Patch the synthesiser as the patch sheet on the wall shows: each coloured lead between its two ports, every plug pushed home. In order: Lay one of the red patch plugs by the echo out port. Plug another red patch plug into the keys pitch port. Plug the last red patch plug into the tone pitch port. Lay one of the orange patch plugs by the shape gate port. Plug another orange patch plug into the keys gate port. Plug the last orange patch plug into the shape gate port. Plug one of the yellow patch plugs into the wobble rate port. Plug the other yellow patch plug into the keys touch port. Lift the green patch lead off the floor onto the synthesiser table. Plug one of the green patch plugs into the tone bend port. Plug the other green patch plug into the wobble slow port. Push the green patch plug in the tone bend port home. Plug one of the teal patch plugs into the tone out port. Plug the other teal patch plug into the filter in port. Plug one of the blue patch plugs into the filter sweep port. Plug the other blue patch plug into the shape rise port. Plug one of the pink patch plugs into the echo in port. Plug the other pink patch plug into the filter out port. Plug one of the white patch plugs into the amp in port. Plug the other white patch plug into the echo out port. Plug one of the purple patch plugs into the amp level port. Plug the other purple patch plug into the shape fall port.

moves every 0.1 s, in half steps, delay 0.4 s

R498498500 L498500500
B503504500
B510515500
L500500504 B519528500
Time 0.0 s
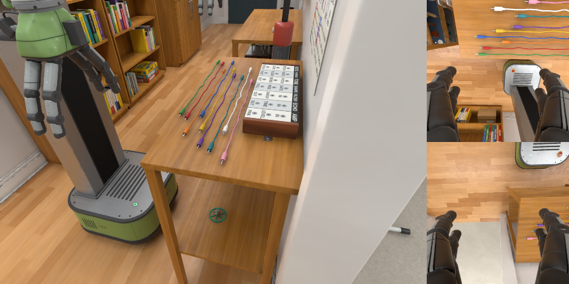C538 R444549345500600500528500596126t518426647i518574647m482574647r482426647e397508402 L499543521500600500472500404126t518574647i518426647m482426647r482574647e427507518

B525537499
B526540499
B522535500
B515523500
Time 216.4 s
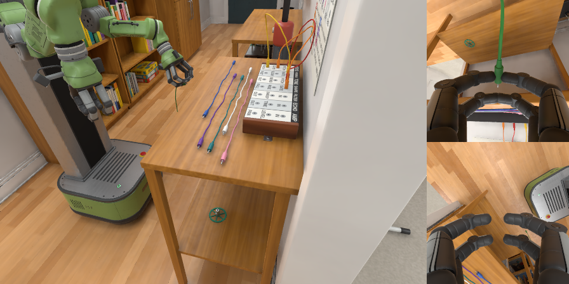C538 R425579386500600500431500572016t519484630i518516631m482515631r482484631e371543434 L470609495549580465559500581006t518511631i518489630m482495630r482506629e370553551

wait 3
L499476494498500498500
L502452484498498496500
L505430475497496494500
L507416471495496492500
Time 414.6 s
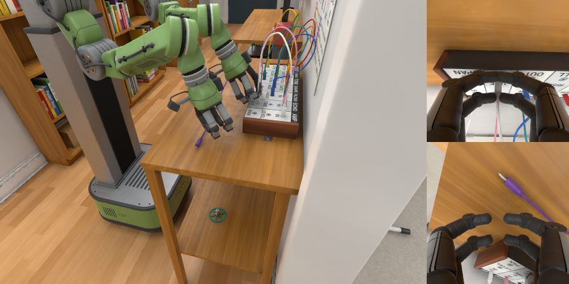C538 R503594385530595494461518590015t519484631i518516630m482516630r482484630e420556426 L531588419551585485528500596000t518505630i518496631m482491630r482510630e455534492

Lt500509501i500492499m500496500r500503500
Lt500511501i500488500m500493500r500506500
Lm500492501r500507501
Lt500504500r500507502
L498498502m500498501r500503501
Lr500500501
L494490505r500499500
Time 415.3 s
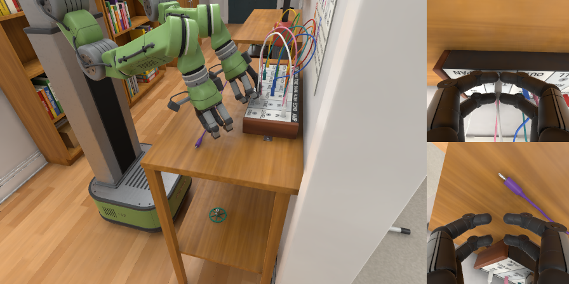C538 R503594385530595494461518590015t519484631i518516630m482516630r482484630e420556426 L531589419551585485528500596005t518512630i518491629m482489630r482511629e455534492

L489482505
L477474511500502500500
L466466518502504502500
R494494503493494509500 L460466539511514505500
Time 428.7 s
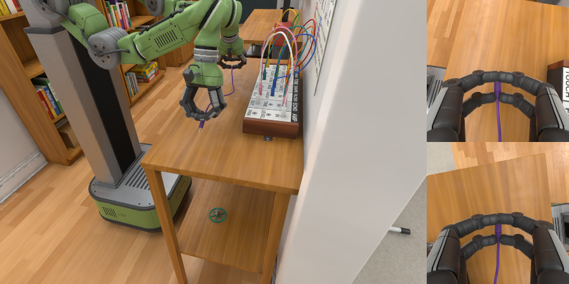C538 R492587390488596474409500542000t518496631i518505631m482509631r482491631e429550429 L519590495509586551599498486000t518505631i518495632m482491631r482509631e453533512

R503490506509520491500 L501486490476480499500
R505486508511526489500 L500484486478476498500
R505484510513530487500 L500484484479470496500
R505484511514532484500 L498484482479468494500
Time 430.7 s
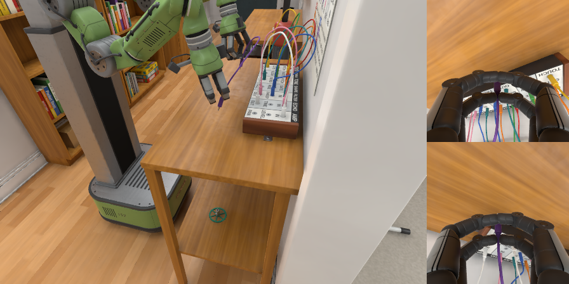C538 R503578400524597503478503597000t518496631i518505631m482509631r482491631e427554426 L524578474525594476570500571000t518504631i518495632m482491630r482509631e442532525

R524496514500522486500 L509498475480478482500
R522496514500522486500 L511496475480478482500
R524494514502522486500 L511498475480478484500
R523496512502522486500 L511498475482478484500
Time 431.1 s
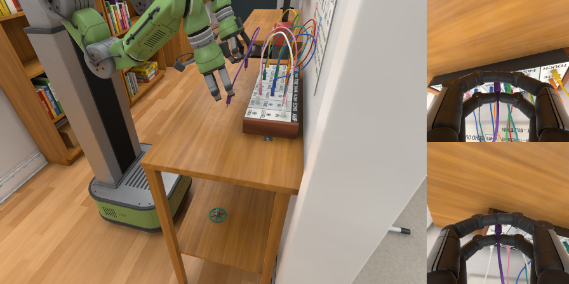C538 R509577403535594498495504600000t518496631i518505631m482509631r482491631e425556428 L527578468541586469557502582000t518504631i518495632m482492630r482509631e437536527

R525496509500522486500 L509496475482478484500
R531498507499518488500 L508496479484482486500
R540500502499512490500 L506496485489488489500
R549504493499508494500 L503496492493494493500
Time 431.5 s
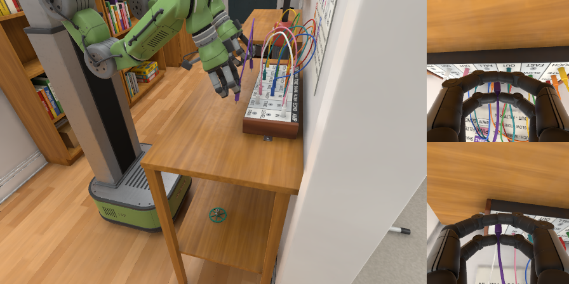C538 R514576405543590492513503599000t518496631i518505631m482509631r482491631e423557431 L530577462556575466543509590000t518504631i518495632m482492630r482509631e433539529

R553508486
R549512487
R541514488
R527514491
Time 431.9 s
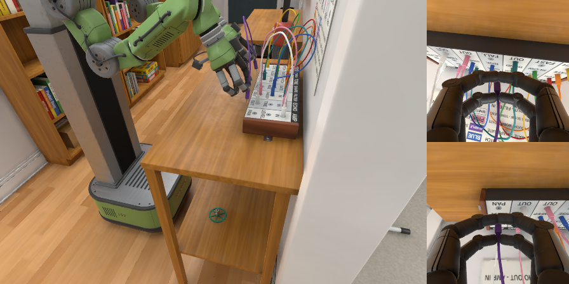C538 R522576406549586486526501597000t518496631i518505631m482509631r482491631e425557432 L533576458568566466532515594000t518504631i518495632m482492630r482509631e432541529

R513512495
R504506500
hold
hold
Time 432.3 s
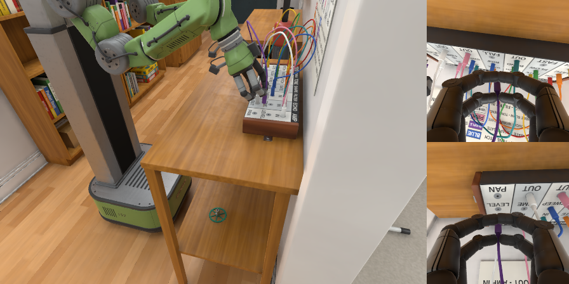C538 R533579403549586485528501596000t518496631i518505631m482509631r482491631e433554430 L533576457569564466531516594000t518504631i518495632m482492630r482509631e432542529

R498500500
hold
hold
R500502500502500498500
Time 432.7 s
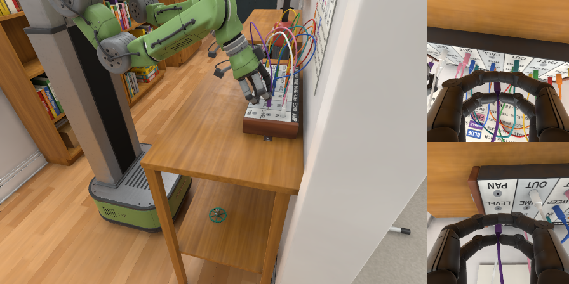C538 R535580402550585485527501596000t518496631i518505631m482509631r482491631e434553430 L533576457569564466532516594000t518504631i518495632m482492630r482509631e432542529

R502508500502502496500
R500512500
R498510502
R498508502
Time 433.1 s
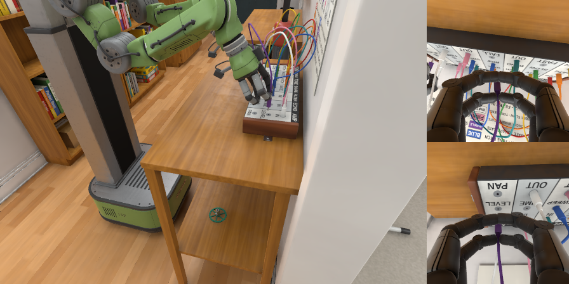C538 R535581402550585485527501596000t518496631i518505631m482509631r482491631e434553430 L533576457569564466532516594000t518504631i518495632m482492630r482509631e432542529

R498508500
R498508500
R498508500
R498510502
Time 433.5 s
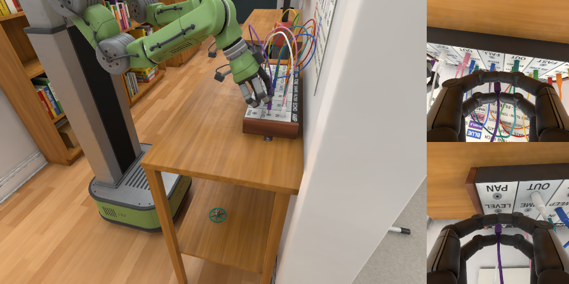C538 R536583402551585485528500596000t518496631i518505631m482509631r482491631e433554430 L533576457569564466532516594000t518504631i518495632m482492630r482509631e432542529

R498510502
R498510500
R498508500
hold
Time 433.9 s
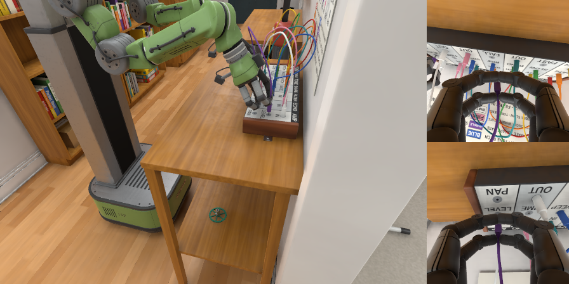C538 R536585402551585485528500596000t518496631i518505631m482509630r482491631e432554430 L533576457569564466532516594000t518504631i518495632m482492630r482509631e432542529

hold
R496510502
R498516502
R498524500502500502500
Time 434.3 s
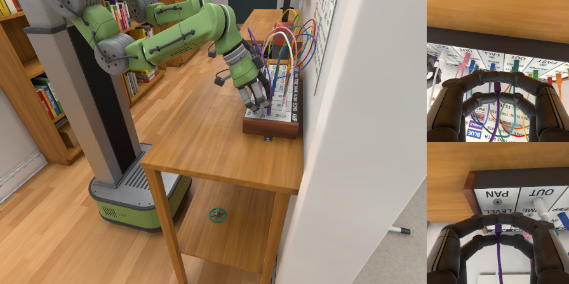C538 R536586402552584485528500596000t518496631i518505631m482509630r482491631e432554430 L533576457569564466532516594000t518504631i518495632m482492630r482509631e432542529

R496530500
R494534501
R496530502
R492530503r500528478
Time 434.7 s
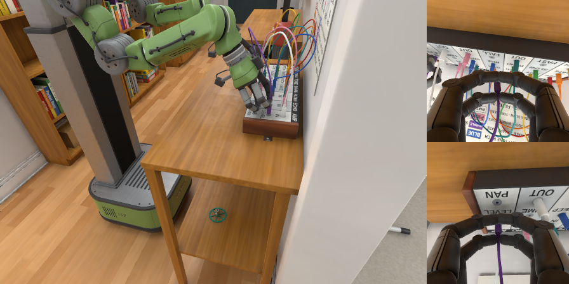C538 R536586402552584485528500596000t518496631i518505631m482509630r482491630e432554430 L533576457569564466532516594000t518504631i518495632m482492630r482509631e432542529

R492528503
R492520503
R494510501
R496504500
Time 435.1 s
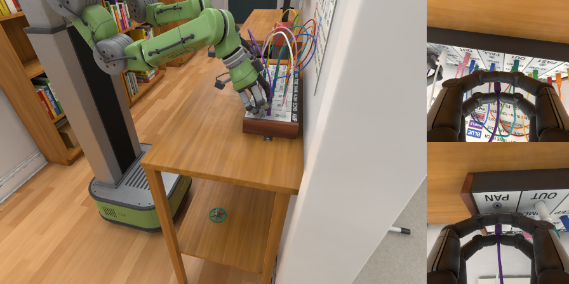C538 R536588402553583485528499596000t518496631i518505631m482510630r482491630e431555430 L533576457569564466532516594000t518504631i518495632m482492630r482509631e432542529

R498500500
hold
hold
hold
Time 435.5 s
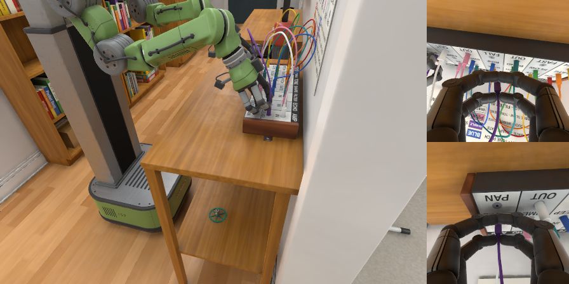C538 R536588402552584485528499596000t518496631i518505631m482510630r482491630e431555430 L533576457569564466532516594000t518504631i518495632m482492630r482509631e432542529

Ri500471475r500527478
Rt501512489i500479482m500479485r500520485
Rt501499497i500496494m500494495r500506495
Rt500490501i500510499m500505500r500494500
Rt500490501i500511500m500507500r500492500
Rm500508501r500491501
Rm500505501r500495501
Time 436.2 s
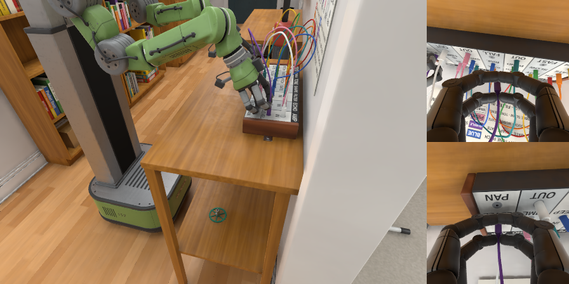C538 R536588402551585486528499596000t518495631i518505631m482509630r482491630e432554430 L533576457569564466532516594000t518504631i518495632m482492630r482509631e432542529

R498496502m500501500r500499500
R496496502i500501500 L496498500
R492490503m500499500 L488498501504498502500
R484482504 L480498500509498505500
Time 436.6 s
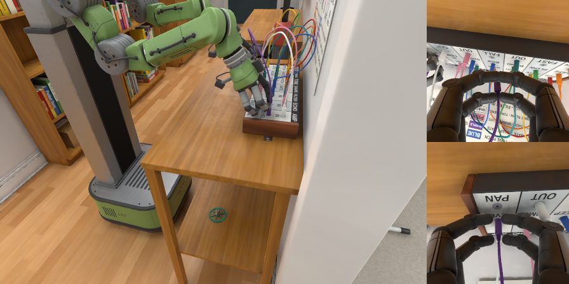C538 R536588402551585486528499596012t519485631i518514630m482515630r482485630e432554430 L533576457569564466532516594000t518504631i518495632m482492630r482509631e432542529

R469474509 L479496496513498507500
R453470513500498500500 L481496492517498508500
R440476519498492502500 L487494487519498510500
R432486523495486507500 L490494485519498510500
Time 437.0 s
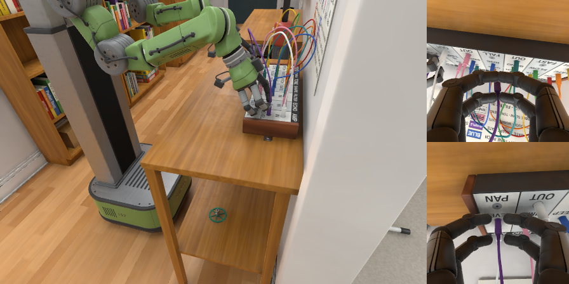C538 R535587403551585486528499596015t519484631i518516631m482516630r482484630e431555430 L532576457569565467531515594000t518504631i518495632m482492630r482509631e432541529

R436506525490472515500 L495494487519498510500
R448524526486456522500 L496494486519498510500
R460542524483442526500 L504496483519498510500r500472476
R472550523481436528500 L512496483519498510500
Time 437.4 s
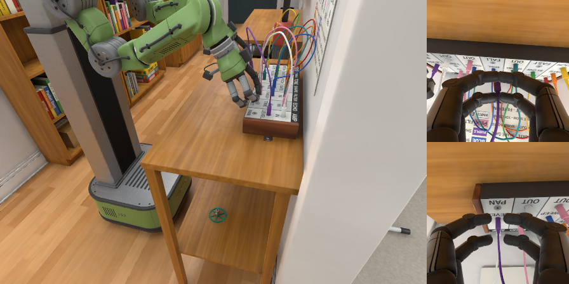C538 R526582405551585487526500597015t519484631i518516631m482516630r482484630e425557432 L528575456565572476529505596000t518504631i518495632m482492630r482509631e434539526

R482546518483442526500 L526500483515498506500
R485534514486456520500 L536506482509500505500
R491518509491476511500 L537512486504500504500
R494506505496492504500 L531516491
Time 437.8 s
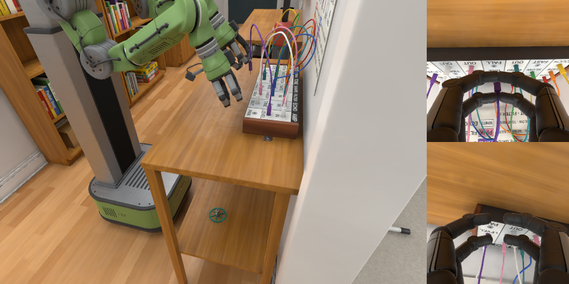C538 R514586411542590492495511599015t519484631i518516631m482516630r482484630e419558433 L528575453560579488528494596000t518504631i518495632m482492630r482509632e440536518

L520516496
L510514499
hold
hold
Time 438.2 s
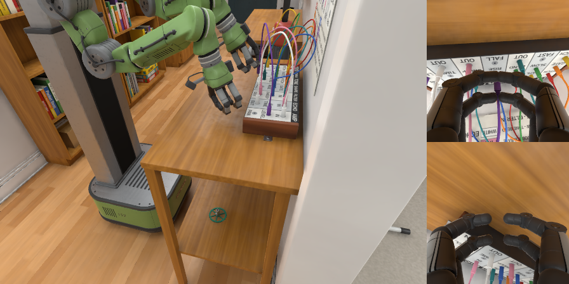C538 R511594414531595494461518590015t519484631i518516631m482516630r482484630e420558434 L535576449557582495527487595000t518504631i518495632m482492630r482509632e448533509

hold
hold
hold
hold
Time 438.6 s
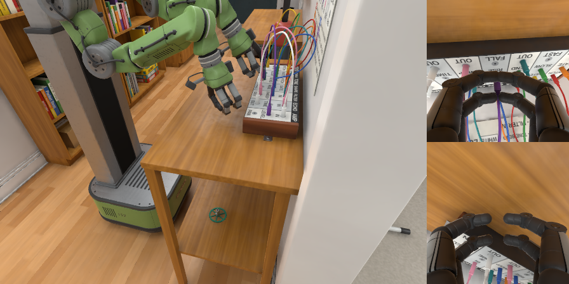C538 R511595414530595494461518590015t519484631i518516631m482516630r482484630e420558434 L538580448556582495527487595000t518504631i518495632m482492630r482509632e450533508

L500498500
hold
hold
hold
R498498502 L496508504500500502500
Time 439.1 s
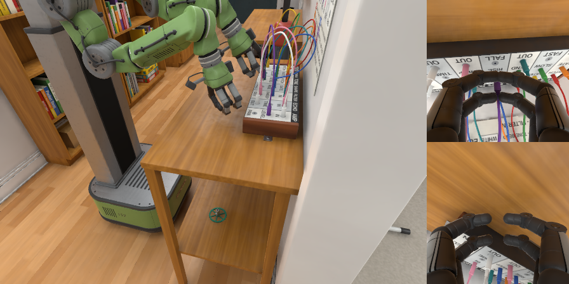C538 R511595414530595494461518590015t519484631i518516631m482516630r482484630e420558434 L538579448557582495527487595000t518504631i518495632m482492630r482509632e450533508

L496518504
L498518504500500502500
L498512502
L498510502
L498508502
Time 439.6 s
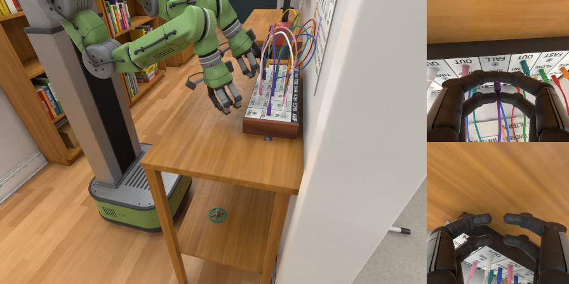C538 R511594414530595494461518590015t519484631i518516631m482516630r482484630e420558434 L538581448556583495527487595000t518504631i518495632m482492630r482509632e451533508

L498508502
L498510500
L498510500
L498510502
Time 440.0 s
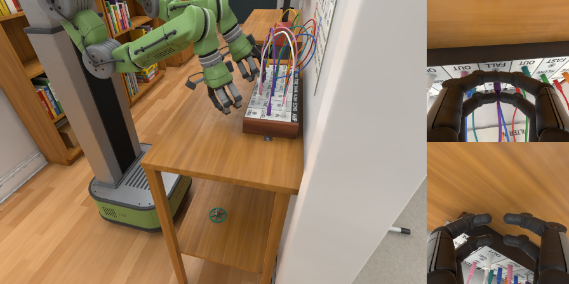C538 R511594414530595494461518590015t519484631i518516631m482516630r482484630e420558434 L538584448555583495528487595000t518504631i518495632m482492630r482509632e451534508

hold
L496508502
hold
hold
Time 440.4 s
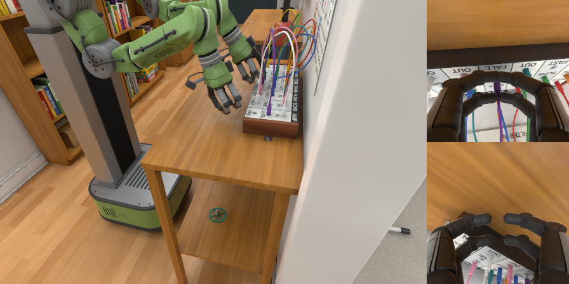C538 R511594414530595494461518590015t519484631i518516631m482516630r482484630e420558434 L538585448556583495527487595000t518504631i518495632m482492630r482509632e451534508

hold
hold
L498510502
L498518502
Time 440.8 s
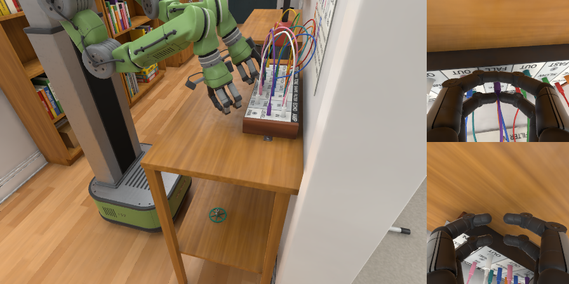C538 R511595414530595494461518590015t519484631i518516631m482516630r482484630e420558434 L538586448556583495527487595000t518504631i518495632m482492630r482509632e451535508

L498524502
L498530504r500472476
L496534504
L494532505m500526480
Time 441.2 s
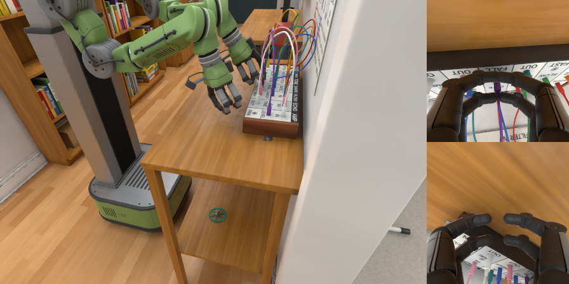C538 R511594414530595494461518590015t519484631i518516631m482516630r482484630e420558434 L538586448556583495527487595000t518504631i518495632m482492630r482509631e451535508

L492528505502500504500r500471477
L492526505m500525481
L494518505
L496508504
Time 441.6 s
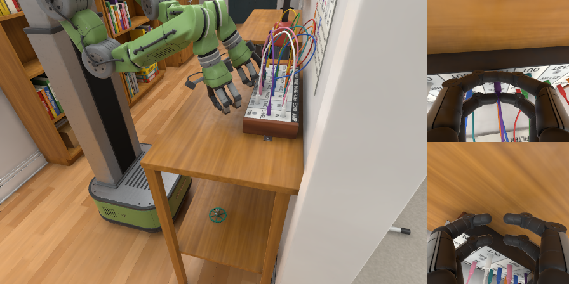C538 R511594414531595494461518590015t519484631i518516631m482516630r482484630e420558434 L539588448557582495527487595000t518504631i518495632m482493628r482511631e451535508

L496502504
L498498502
L498498502
hold
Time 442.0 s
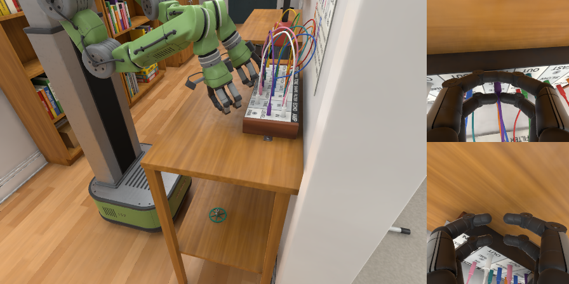C538 R511594414530595494461518590015t519484631i518516631m482516630r482484630e420558434 L538588448557582495527487595000t518504631i518495632m482493628r482510631e450535508

hold
Rt500497500i500503500m500503500r500498500 Lt500484486i500526477m500523483r500474479
Lt500495493i500512488m500511492r500486489
Lt500508499i500493497m500495500r500502497
Lt500514502i500486500m500489502r500508500
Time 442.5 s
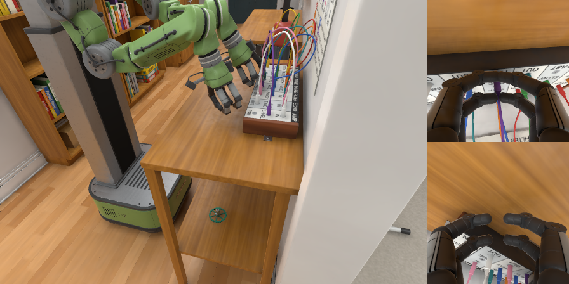C538 R511594414530595494461518590015t519484631i518516631m482516630r482484630e420558434 L538588448555583496527487595000t518504631i518495632m482493629r482510631e451535508

Rr500499500 Lt500512503m500487502r500510500
Lt500507501m500491502
Lm500497500r500504500
Lr500501500
Li500499500
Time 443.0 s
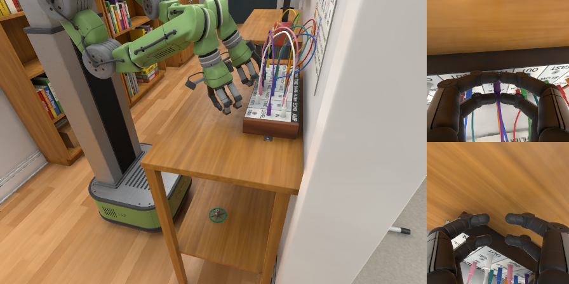C538 R511594414530595494461518590021t519481631i518518631m482519630r482482630e420558434 L538588448555583496527487595004t518511630i518491629m482489629r482511629e451535508

Lr500499500
R493492493502506502500 L496494502
R482482478504516504500 L490486503
R470472463507528507500 L481478506
R461464452509536509500 L471468511
